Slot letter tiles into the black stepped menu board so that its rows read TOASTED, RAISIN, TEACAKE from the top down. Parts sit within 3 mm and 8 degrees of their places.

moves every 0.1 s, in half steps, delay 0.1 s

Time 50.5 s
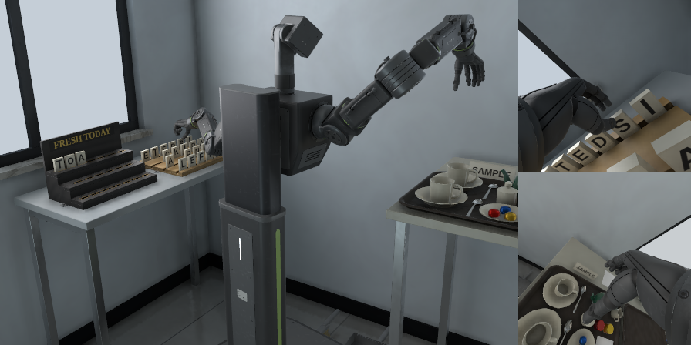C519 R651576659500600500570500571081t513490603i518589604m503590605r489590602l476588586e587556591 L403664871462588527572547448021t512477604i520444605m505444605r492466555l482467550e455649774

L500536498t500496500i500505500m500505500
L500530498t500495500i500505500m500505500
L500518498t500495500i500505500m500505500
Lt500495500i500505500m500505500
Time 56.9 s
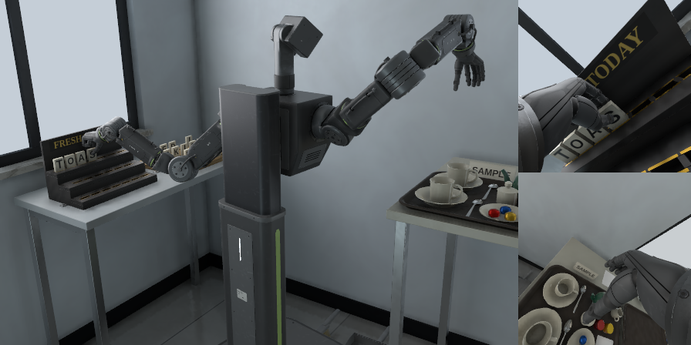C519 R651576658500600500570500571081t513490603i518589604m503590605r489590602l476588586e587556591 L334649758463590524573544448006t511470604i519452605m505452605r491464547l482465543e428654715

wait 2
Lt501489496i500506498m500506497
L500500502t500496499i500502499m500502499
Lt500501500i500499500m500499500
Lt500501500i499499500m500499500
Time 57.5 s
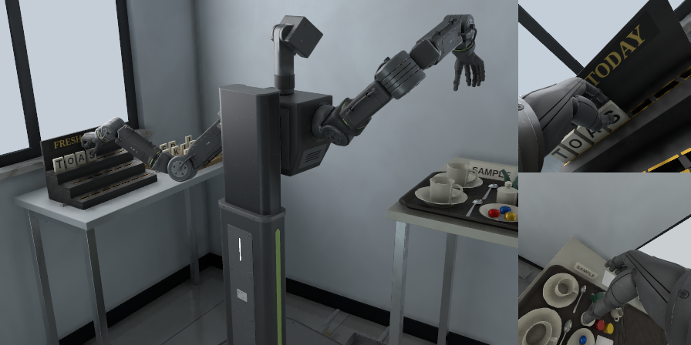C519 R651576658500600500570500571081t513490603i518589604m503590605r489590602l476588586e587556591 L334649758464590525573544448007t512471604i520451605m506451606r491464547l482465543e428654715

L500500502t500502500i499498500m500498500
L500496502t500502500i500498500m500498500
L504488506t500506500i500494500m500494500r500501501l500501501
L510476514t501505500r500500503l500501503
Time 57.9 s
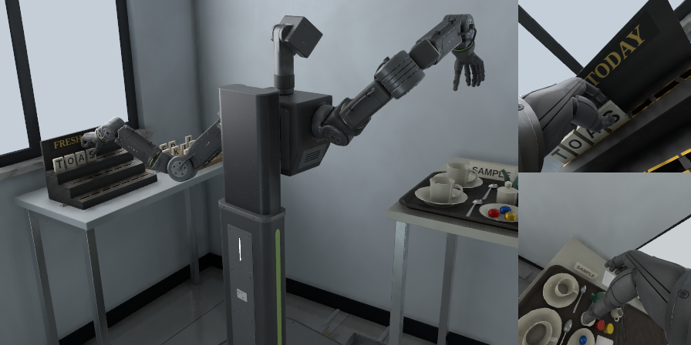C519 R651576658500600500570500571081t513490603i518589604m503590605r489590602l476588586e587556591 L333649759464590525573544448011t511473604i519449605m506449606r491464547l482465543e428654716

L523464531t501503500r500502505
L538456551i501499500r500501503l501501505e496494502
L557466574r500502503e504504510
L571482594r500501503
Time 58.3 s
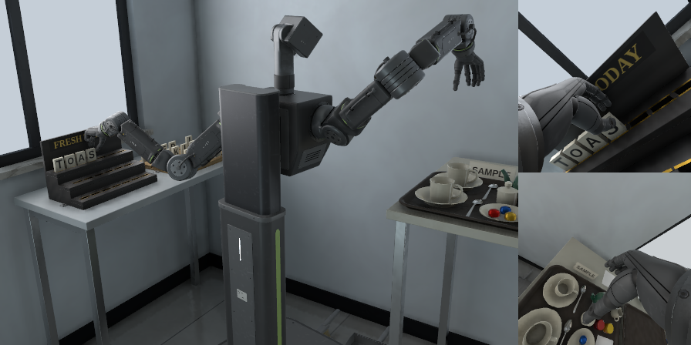C519 R651576658500600500570500571081t513490603i518589604m503590605r489590602l476588586e587556591 L337643764464590525573544448021t512477604i520444605m506444606r492466552l482467547e428653717

L580498605
L584506611502502500500r500500502l500500501
L586510611
L586514611502502502500r500500501
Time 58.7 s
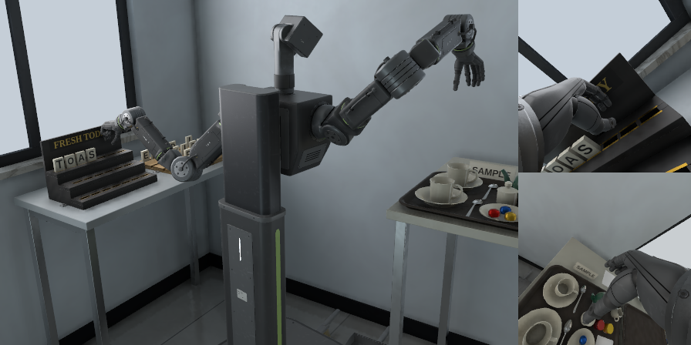C519 R651576658500600500570500571081t513490603i518589604m503590605r489590602l476588586e587556591 L349643780463590525573544448021t512477604i520444605m506444606r492467554l482467549e431656721

L582518613
L578524615504502502500
L568532620
L560538622504502502500
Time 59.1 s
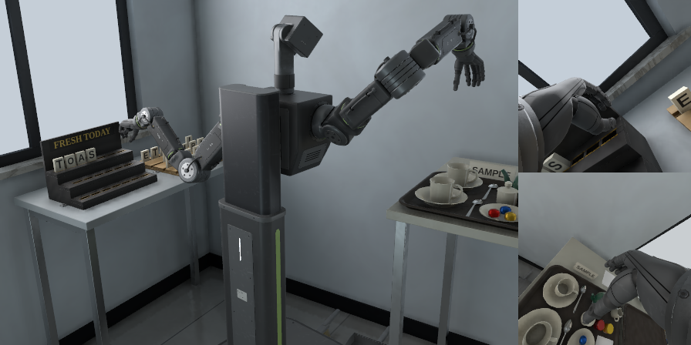C519 R651576658500600500570500571081t513490603i518589604m503590605r489590602l476588586e587556591 L362646798463589526572546448021t512477604i520444605m506444606r492467555l482467550e436661730

L550546622
L542552621
L540556619
L540558615
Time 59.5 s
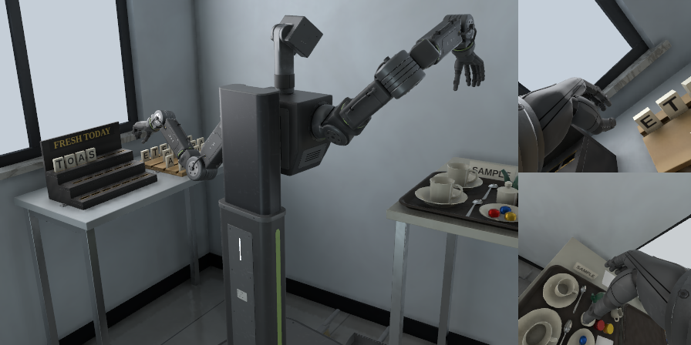C519 R651576659500600500570500571081t513490603i518589604m503590605r489590602l476588586e587556591 L370654817462588527572547449021t512477604i520444605m506444606r492467555l482467550e442662740

L539552601
L539546583
L532534559
L523524539
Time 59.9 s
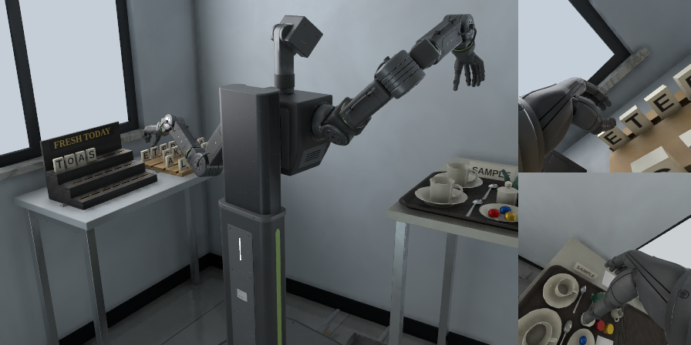C519 R651576659500600500570500571081t513490603i518589604m503590605r489590602l476588586e587556591 L376662833462588527572547449021t512477604i520444605m506444606r492467555l482467550e446662749

hold
L506506510
L502502502500500500500
hold
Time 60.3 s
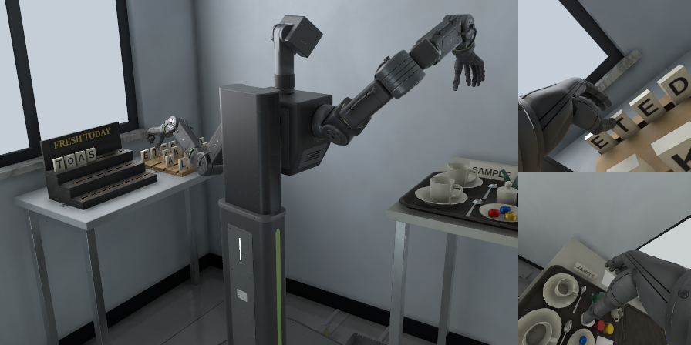C519 R651576659500600500570500571081t513490603i518589604m503590605r489590602l476588586e587556591 L379664837462588528572547448021t512477604i520444605m506444606r492467555l482467550e449662752

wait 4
L498498496
hold
hold
hold
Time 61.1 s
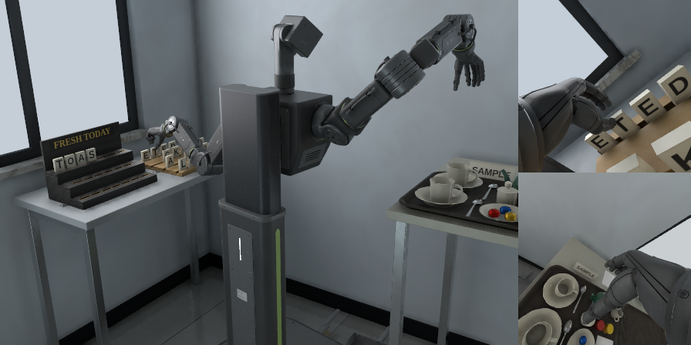C519 R651576659500600500570500571081t513490603i518589604m503590605r489590602l476588586e587556591 L379664837462588527572547448021t512477604i520444605m506444606r492467555l482467550e449662752

hold
L500512500
L500524500t500498500i500503500m500504499
L500536500t500496500i500505500m500506499
L500538500i500505500m500506500
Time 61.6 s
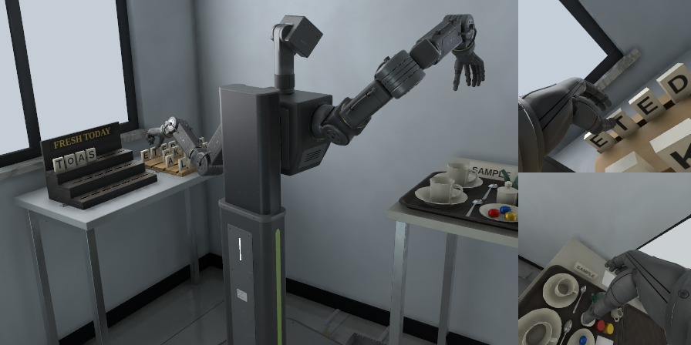C519 R651576659500600500570500571081t513490603i518589604m503590605r489590602l476588586e587556591 L378666837462588527572547448020t512477604i520445605m506444606r492467555l482467550e449662752

L500530498t500496500i500506500m500505500
L500518498t500497500i500506500m500505500
L500508498t500497501i500506500m500506500
Lt500499500i499502499m499502499
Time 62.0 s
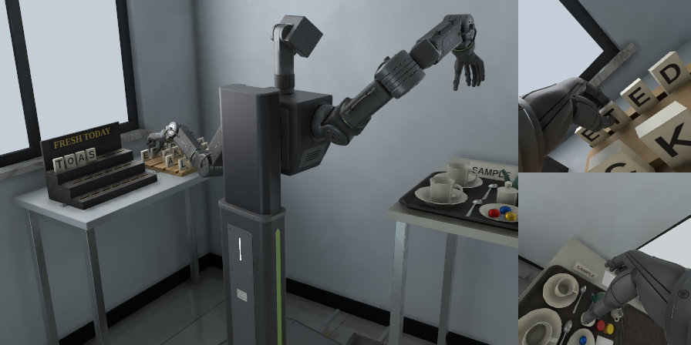C519 R651576659500600500570500571081t513490603i518589604m503590605r489590602l476588586e587556591 L378671837462588527572547448009t512473604i520451606m506451606r492467555l482467550e450663751

Lt501492497i498504498m499503498r500499499l500500499
L498502500t502485494i498506497m499505496r500500497l500500498
L498490500t502483494i499507497m500507497l501500498
L500474500i499508497m500508497r500500498l501500498
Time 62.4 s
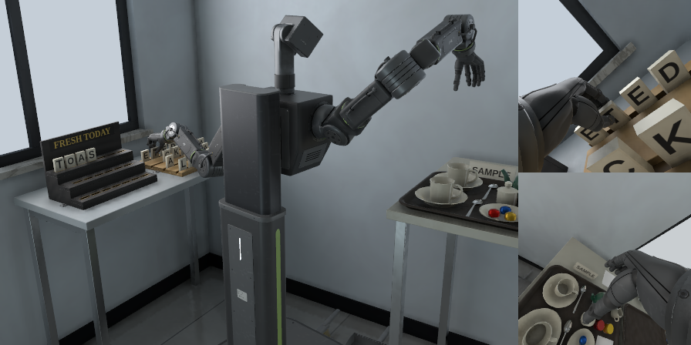C519 R651576659500600500570500571081t513490603i518589604m503590605r489590602l476588586e587556591 L379671837462588527572547448007t512472604i520453605m505452605r492466554l482467549e450663751

L500444500r500500498l501500498
L498416496r500500498e476482509
L493396480m499507496r500500498l500500498e468480503
L489390458
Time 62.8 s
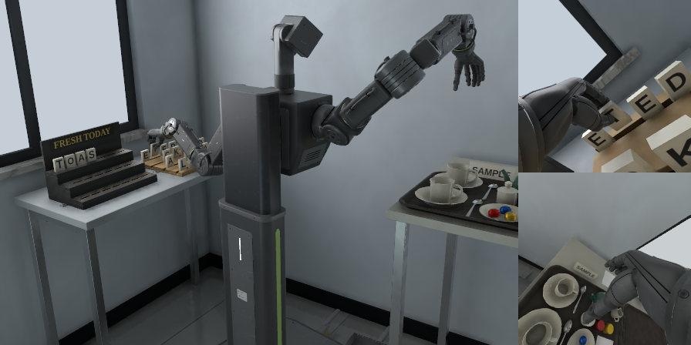C519 R651576659500600500570500571081t513490603i518589604m503590605r489590602l476588586e587556591 L378664837462588527572547448006t512472604i520453605m506453605r492467551l483467546e449662752

L482404429r500500498l500500498
L475424401
L468442383498500502500
L466452373496498504500
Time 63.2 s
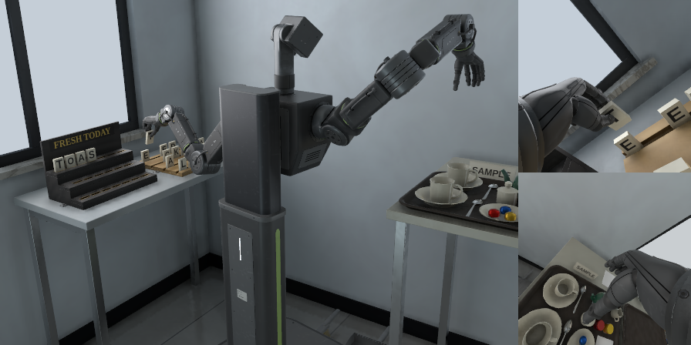C519 R651576659500600500570500571081t513490603i518589604m503590605r489590602l476588586e587556591 L376649828462588528572547448006t512472604i520453605m505453605r492467549l482467544e444660750

L462458369494498504500m499506497r500499499l500499499
L456466369492498506500
L448474372490496506500
L440482374490496506500e472496431
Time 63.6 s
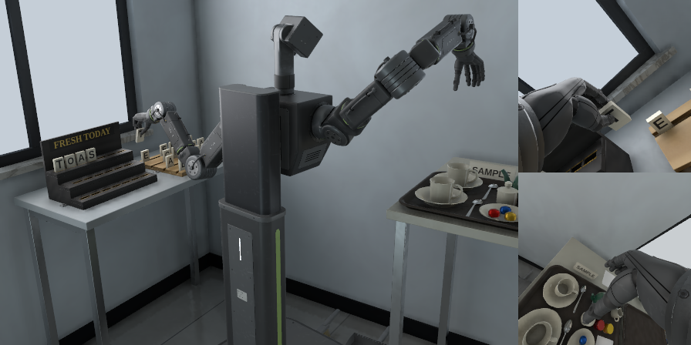C519 R651576659500600500570500571081t513490603i518589604m503590605r489590602l476588586e587556591 L370642808460588526571547448006t512472604i520453605m505453605r492466548l482466544e441662740

L432490376490496506500r500499499l500499499
L426496380490496506500
L422504383
L422510389494498504500
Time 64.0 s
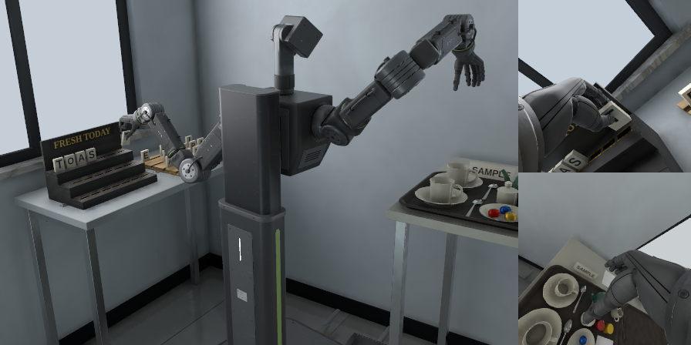C519 R651576658500600500570500571081t513490603i518589604m503590605r489590602l476588586e587556591 L359640788457588520570547446006t512472604i520453605m505453605r492465547l482465543e436661729

L429516402r499499500
L439516416
L454514439
L469512459
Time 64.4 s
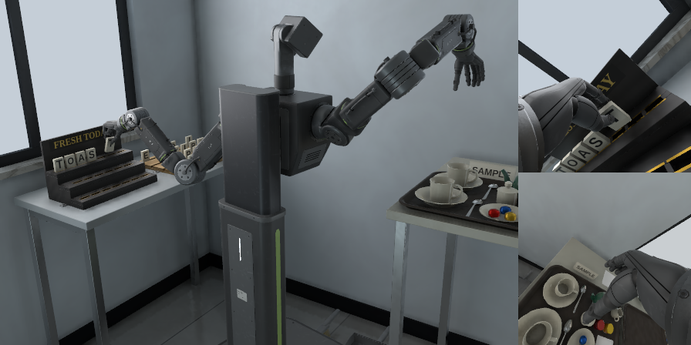C519 R651576658500600500570500571081t513490603i518589604m503590605r489590602l476588586e587556591 L348642772456588518570547446006t512472604i520453605m505453605r491464547l482465543e433659721

L483508479
hold
L498500496
hold
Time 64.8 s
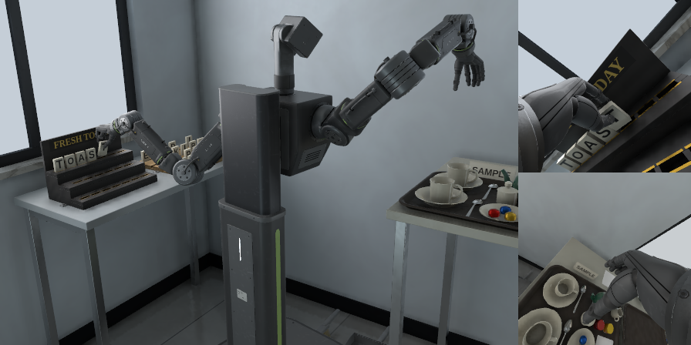C519 R651576658500600500570500571081t513490603i518589604m503590605r489590602l476588586e587556591 L344643766455588518570547446006t512472604i520453605m505453605r491464547l482465543e433658718

hold
hold
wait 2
L502500504t501484494m500505498
hold
